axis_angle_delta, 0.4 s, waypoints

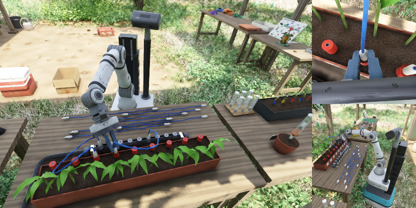R 718 63 146, 55 43 -71, 63 -78 1, 12. Base. Camera 1111 208 726, -77 3 -64, -2 100 6

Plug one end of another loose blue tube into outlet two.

position: 0.0 -0.1 0.3; rotation: 0.07 -0.96 -0.26 0.4; gripper: 2.8
base: 0.0 0.0 0.0
